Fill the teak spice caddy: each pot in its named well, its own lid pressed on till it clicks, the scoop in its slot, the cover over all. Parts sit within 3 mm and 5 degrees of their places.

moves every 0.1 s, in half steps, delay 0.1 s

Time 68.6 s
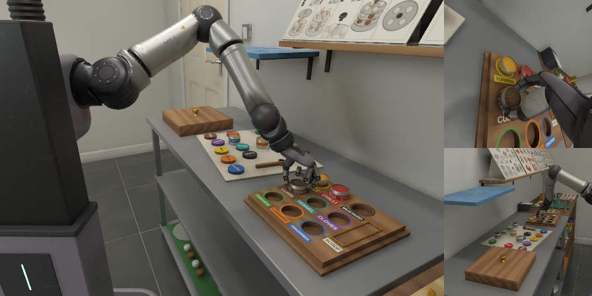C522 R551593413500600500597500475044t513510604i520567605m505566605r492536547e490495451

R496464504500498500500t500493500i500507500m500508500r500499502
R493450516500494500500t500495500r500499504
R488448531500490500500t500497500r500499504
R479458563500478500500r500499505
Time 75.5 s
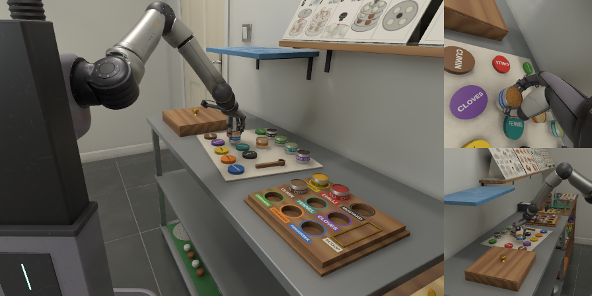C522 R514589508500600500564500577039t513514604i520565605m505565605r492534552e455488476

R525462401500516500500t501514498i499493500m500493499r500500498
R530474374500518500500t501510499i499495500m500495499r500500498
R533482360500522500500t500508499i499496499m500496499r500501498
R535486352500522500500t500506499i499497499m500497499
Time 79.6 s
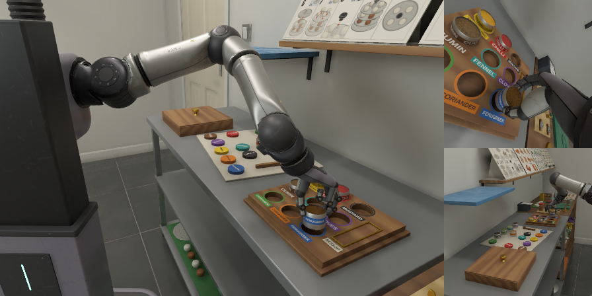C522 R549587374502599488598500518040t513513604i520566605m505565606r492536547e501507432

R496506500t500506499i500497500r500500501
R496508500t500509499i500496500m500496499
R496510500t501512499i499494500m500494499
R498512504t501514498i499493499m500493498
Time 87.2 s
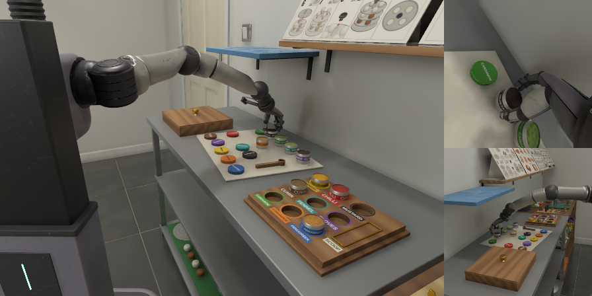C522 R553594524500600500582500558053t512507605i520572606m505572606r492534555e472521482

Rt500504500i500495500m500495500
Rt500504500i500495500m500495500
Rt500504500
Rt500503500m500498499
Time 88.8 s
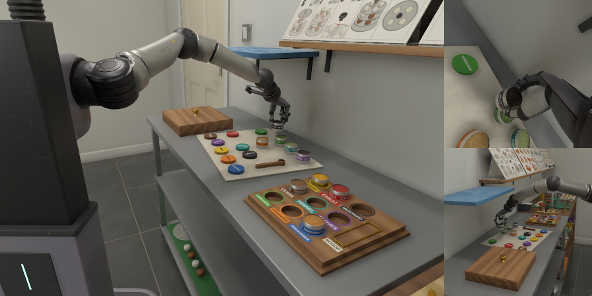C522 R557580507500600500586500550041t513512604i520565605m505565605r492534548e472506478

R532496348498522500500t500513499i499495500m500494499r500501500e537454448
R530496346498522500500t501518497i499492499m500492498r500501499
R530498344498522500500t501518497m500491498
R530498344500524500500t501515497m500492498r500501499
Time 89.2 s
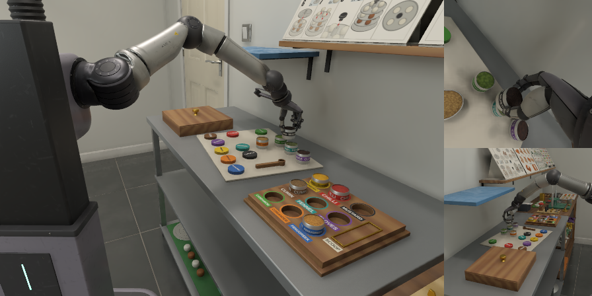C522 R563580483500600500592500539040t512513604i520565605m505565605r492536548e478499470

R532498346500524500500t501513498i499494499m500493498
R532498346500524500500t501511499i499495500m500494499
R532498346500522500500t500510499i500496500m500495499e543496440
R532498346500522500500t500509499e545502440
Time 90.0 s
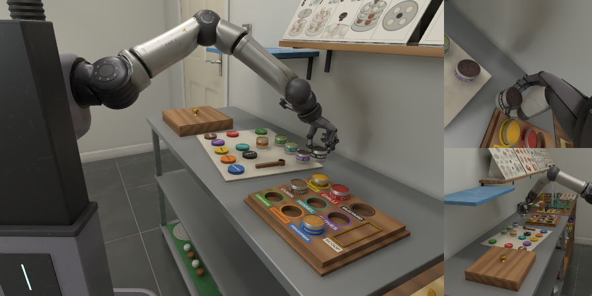C522 R574580435500600500599500515041t512512605i520565605m505566605r492536547e491499452

R530496350490522499500t501509499i500496500m500495499
R530496350490522499500t501514498i500494499m500493498
R532498350490522499500t501518497i499492499m500491498r500500499
R531504358490522499500t501517497r500501499e539554436
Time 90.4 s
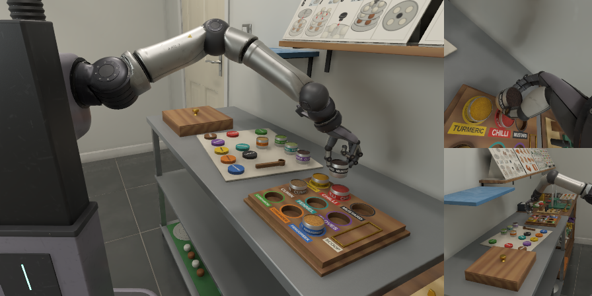C522 R579580411500600495600500503040t513513604i520564605m505565605r492535548e497505444

R528514372490520499500t501515497i499493499m500492498
R521528399490516499500t501514498i499494499m500493499
R514538429492512500500t501513498
R508536460492506500500t501512499i499495500m500494499
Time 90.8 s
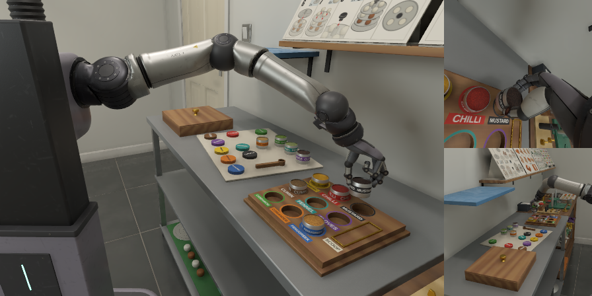C522 R583584393499599490600500493040t513513604i520565605m505565605r492536547e502514435

R503524480t501511499
Rt501510499i500495500
Rt500509499i500496499m500495499
Rt500508499i500497499m500496499
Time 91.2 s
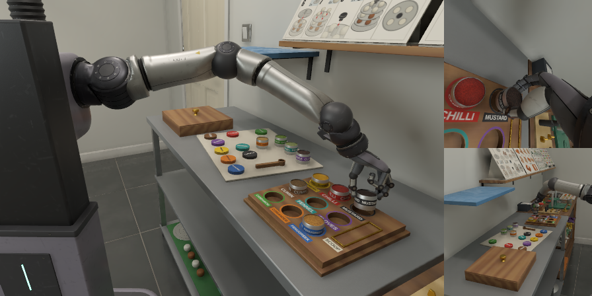C522 R584587390499599488600500492040t513512605i520565606m505565605r492536547e503516433

Rt500506499r500500501
Rr500499501
Rt500509499i499496500m500495499
R496498502t501514498i499494499m500493498
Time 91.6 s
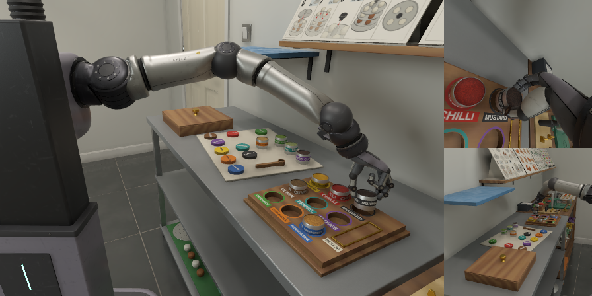C522 R584587390499599488600500492041t513512604i520565605m505565605r492536548e503516433

R496498504t501517497i499493499m500492498r500500499
Rt501516497r500501499
Rt501514498i499494500m500493499
hold
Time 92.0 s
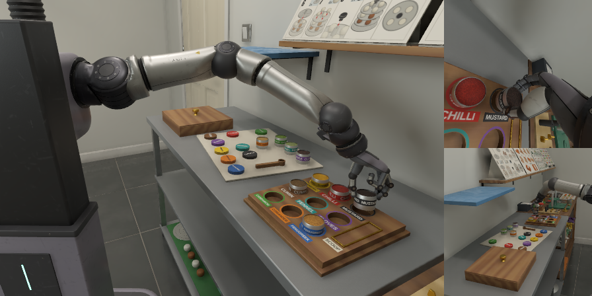C522 R584587390499599488600500492040t513513604i520565605m505565605r492536547e503516433

Rt500512499i500495500m500494499
Rt500510499
Rt500508499i500496499m500495499
R498498502t500506499i499498499m500497499
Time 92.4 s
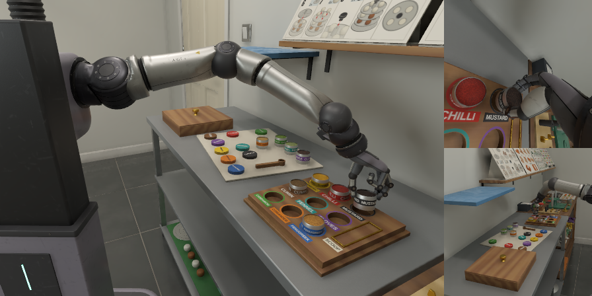C522 R584587390499599488600500492040t513512605i521565606m505565606r492536547e503516433

R496500502t500505499r500499502
R496504502
R496508502t500509499i500496500m499495499r500499502
R498510504t501515498i500494499m499493498
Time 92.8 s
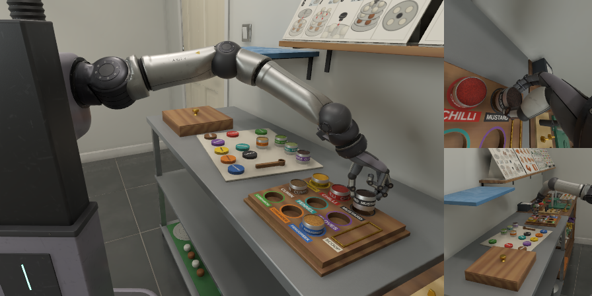C522 R584588390499599488600500492041t513512604i520565605m505565605r492535549e503516433

R498512506t501519497i499492499m500491498r500500499
R498510508502500500500t501518497m500491498r500501498
R498512504508502498500t501516497
R496514498516500495500t501514498i499493499m500492498
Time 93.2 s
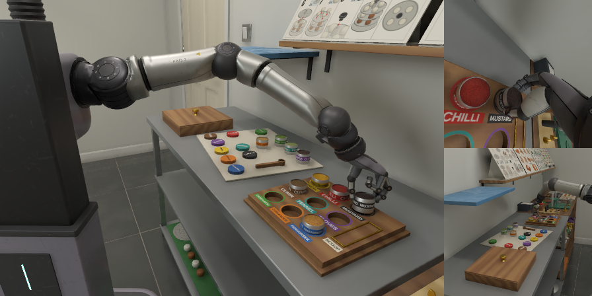C522 R584590391499599489600500492040t513513604i520565605m505565605r492536548e503517433

R496518492520500495500t501513498i500494499
R496518492520500495500t500512499m500493499
R498512496514500497500t500511499i500495500m500494499
hold
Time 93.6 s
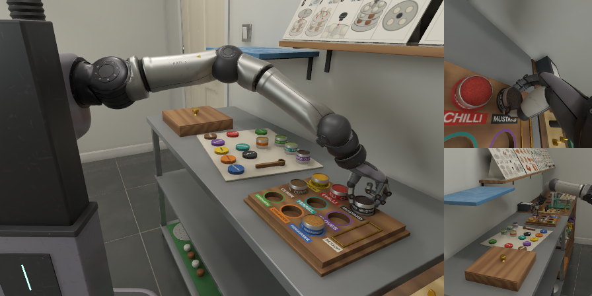C522 R584593390501600499600499492040t512513605i521565605m505565605r492536547e504519429

R498500500t501510499i499496500m500495499
Rt501508499i499497499
Rt501506499i499498499m500496499
Rt501505500i500498500m500497500r500499502
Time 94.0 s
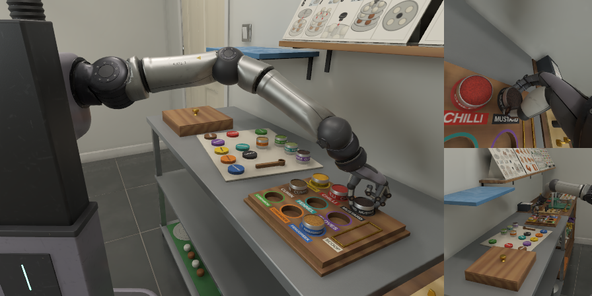C522 R584593390501600500600499492041t512512604i520565605m505565606r492536547e504519429

Rt501507499i500497500m500496499
Rt501512499i500495500m500494499
Rt500506499i500497499m500497499r500500499
R498496502t500499500i499500500m500499500
Rt500498500i500502500m500502500r500501499
Rt500497500i500503500m500503500
R496488500t500496500i500504500m500504500
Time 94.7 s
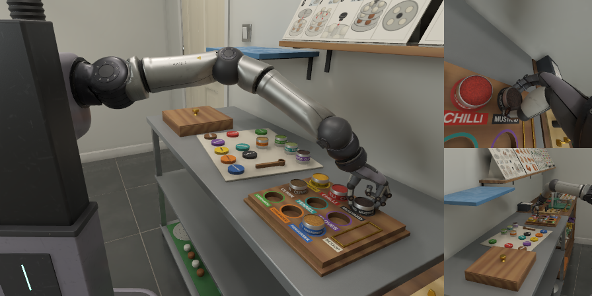C522 R584593390501600500600499492044t512510604i520567605m505567606r492536548e504519429

R496474502t500493500i500507500m500507500r500499502
R496458508t500495500r500499504
R495448520500498500500r500499504
R490450541500494502500r500499504
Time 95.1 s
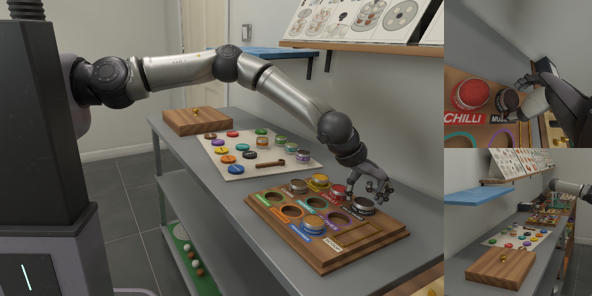C522 R584588391501600500600499492056t512505604i520573605m505574606r492535551e503517431

R485464569500490502500r500499504e484456539
R479478597500488502500e480450547
R476490619500484502500e473448555
R473494634500482502500e469452560
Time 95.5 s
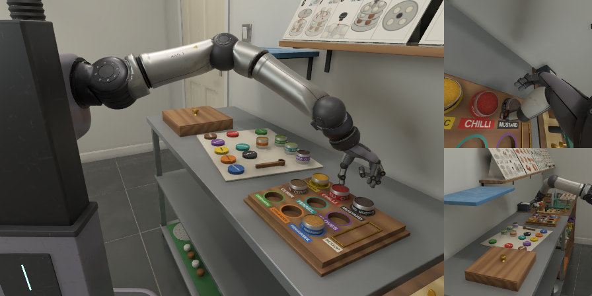C522 R581584404501600500600499498057t512504604i520573605m505574606r492534555e500509438

R473498640498482502500e467458560
R471498642500482500500
R471498642500482500500
R471498642500480500500
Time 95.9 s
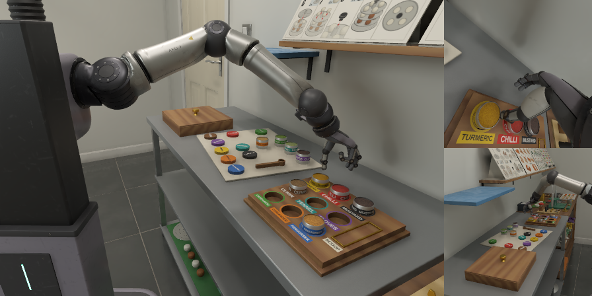C522 R577584426500600500600500508057t512504604i520573605m505574606r492534555e495503447

R471500640500480500500
R471500640500480500500
R471502640500482500500e468492550
R473504632500484500500
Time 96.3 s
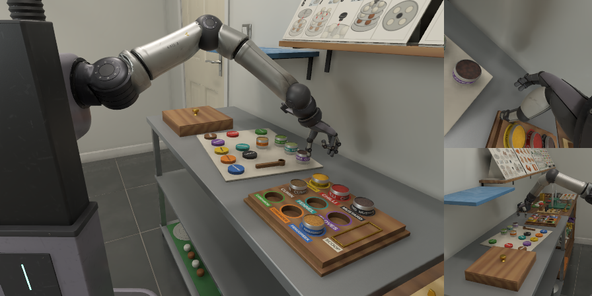C522 R573584448500600500598500518057t512504604i520573605m505574606r492534555e489500456

R476508617500484502500
R481516593500488500500
R487526563500490500500
R492526538
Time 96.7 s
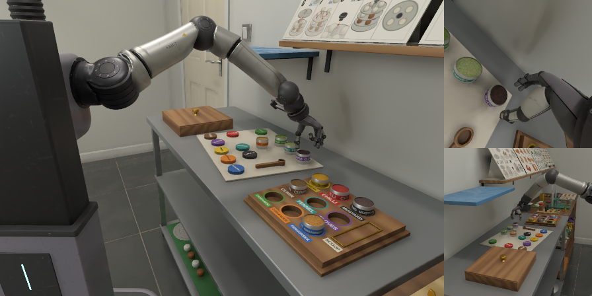C522 R570586464500600499597500525057t512504604i520573605m505574606r492534555e486501462

R495518516
R496508506
hold
hold
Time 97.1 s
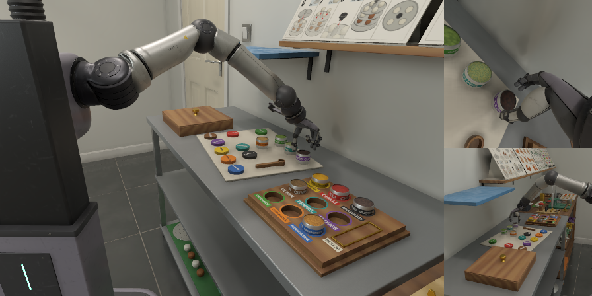C522 R570589466500600500596500526057t512504604i520573605m505574606r492534555e486503463

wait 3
R498498498
hold
hold
R498510498
R500520498
R500526498
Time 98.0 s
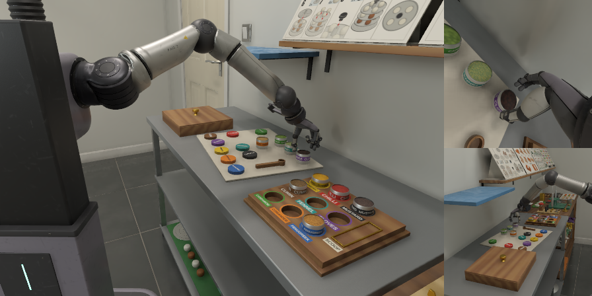C522 R570590466500600499596500527057t512504604i520573605m505574606r492534555e487503462

R500526498
hold
hold
hold
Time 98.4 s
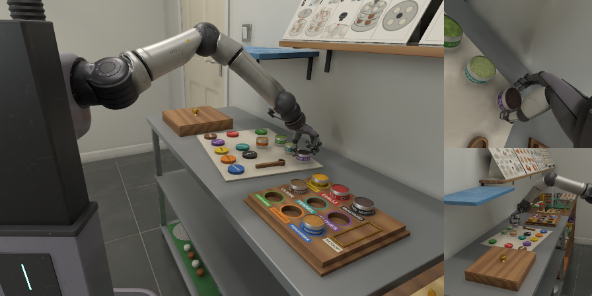C522 R570594466500600499596500527057t512504604i520573605m505574606r492534555e488505462

hold
Rt500504500i500496500m500496500
Rt500505500i500495500m500495500
Rt500505500m500495500
Rt500505500i500495500m500495500
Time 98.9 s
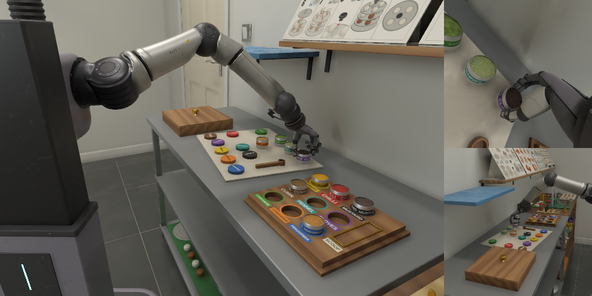C522 R570594466500600499596500527049t512508604i520569605m505570606r492534555e488505461

Rt500505500i500495500m500495500
hold
Rt500504500i499498500m500497499
Rt501513498i499495499m500494498r500500498
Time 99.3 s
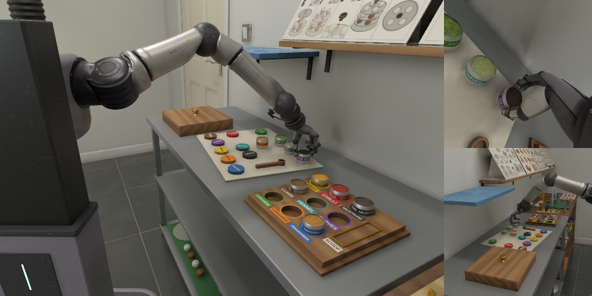C522 R570594466500600499596500526043t512511605i520566605m505566606r492534555e488505461

Rt502521496i499491498m500491497
Rt502521495i499490498m500491497r500500497
R498496498t501522495i499488498m500489497
R498484494502502500500t501519497i499489499m500490498r500500498
